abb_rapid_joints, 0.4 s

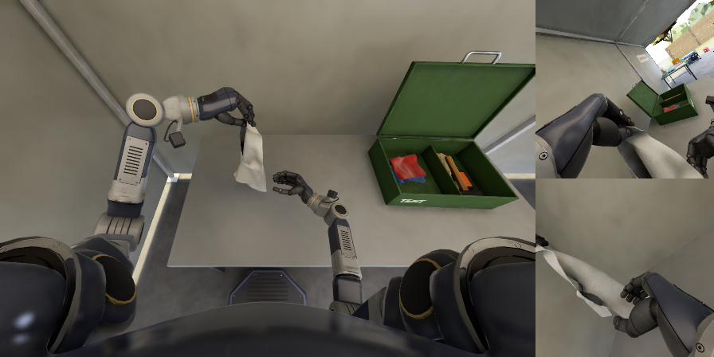R joints 31 -5 -22 80 97 -60 -18, 451 -33 232, 4 100 0, 100 -4 0, 36, tips 15 23 124, 21 73 125, 4 74 125, -12 74 122, -28 76 109. L joints 42 48 -47 99 92 -65 -38, 503 50 473, 24 -60 -76, -28 71 -65, 0, tips 15 -41 125, 25 -50 126, 4 -49 126, -12 -47 122, -28 -49 109. Torso joints 735. Base. Head 0 57. Camera 103 1 803, 54 0 -84, 0 -100 0
T_ROB_R: MoveAbsJ [31.2,-5.5,-22.5,79.7,96.8,-60.2,-17.8], vmax, fine, tool0;
T_ROB_R: g_MoveTo 35.9;
T_ROB_R: Set_thumb [15.2,22.6,124.3];
T_ROB_R: Set_index [21.2,73.3,125.1];
T_ROB_R: Set_middle [3.7,73.7,125.3];
T_ROB_R: Set_ring [-12.4,73.9,121.9];
T_ROB_R: Set_little [-27.9,75.9,109.4];
T_ROB_L: MoveAbsJ [42.1,47.7,-47.0,99.5,92.5,-65.4,-38.2], vmax, fine, tool0;
T_ROB_L: g_MoveTo 0.0;
T_ROB_L: Set_thumb [15.3,-41.5,124.8];
T_ROB_L: Set_index [24.9,-49.8,125.6];
T_ROB_L: Set_middle [3.7,-48.7,126.3];
T_ROB_L: Set_ring [-12.4,-47.4,121.9];
T_ROB_L: Set_little [-27.8,-49.2,109.4];
Set_torso [735.4];
Set_base [0.0,0.0,0.0];
Set_head [0.0,57.1];

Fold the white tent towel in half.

T_ROB_R: MoveAbsJ [29.2,-7.1,-25.2,80.8,97.9,-55.7,-19.1], vmax, fine, tool0;
T_ROB_R: g_MoveTo 35.7;
T_ROB_R: Set_thumb [15.2,21.5,124.3];
T_ROB_R: Set_index [21.2,73.4,125.1];
T_ROB_R: Set_middle [3.7,72.4,125.4];
T_ROB_R: Set_ring [-12.3,72.1,121.3];
T_ROB_R: Set_little [-27.0,74.9,109.4];
T_ROB_L: Set_thumb [17.2,-64.1,115.6];
T_ROB_L: Set_index [20.0,-36.9,120.1];
T_ROB_L: Set_middle [4.1,-41.7,122.5];
T_ROB_L: Set_ring [-12.4,-47.3,121.9];
T_ROB_L: Set_little [-27.6,-49.3,109.3];
Set_base [0.0,-0.1,0.0];
Set_head [0.2,57.0];
